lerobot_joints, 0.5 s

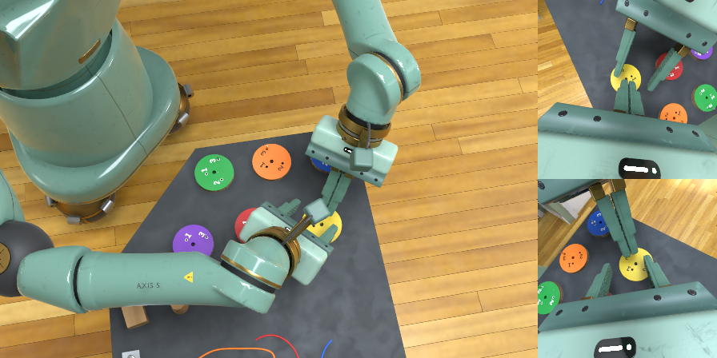R joints 107 27 -72 65 -93 86 -82, 716 -73 23, 2 69 -72, 100 -2 1, 56. L joints 109 9 -69 58 -110 86 -60, 725 -44 38, 10 -60 -80, -99 -17 1, 1. Torso joints 62. Camera 810 -321 849, -20 30 -93, 81 58 1
{"right_j1.pos": 106.6, "right_j2.pos": 27.3, "right_j3.pos": -72.0, "right_j4.pos": 65.2, "right_j5.pos": -93.0, "right_j6.pos": 85.9, "right_j7.pos": -81.8, "right_grip.pos": 50, "left_j1.pos": 109.2, "left_j2.pos": 8.8, "left_j3.pos": -69.2, "left_j4.pos": 57.6, "left_j5.pos": -110.0, "left_j6.pos": 85.8, "left_j7.pos": -60.5, "left_grip.pos": 1, "t1.pos": 62.1}

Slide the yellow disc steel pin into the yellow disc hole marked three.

{"right_j1.pos": 106.7, "right_j2.pos": 26.9, "right_j3.pos": -72.5, "right_j4.pos": 64.3, "right_j5.pos": -93.1, "right_j6.pos": 86.6, "right_j7.pos": -81.9, "right_grip.pos": 51, "left_j1.pos": 108.7, "left_j2.pos": 9.4, "left_j3.pos": -69.3, "left_j4.pos": 58.0, "left_j5.pos": -109.9, "left_j6.pos": 85.6, "left_j7.pos": -60.8, "left_grip.pos": 0, "t1.pos": 62.1}
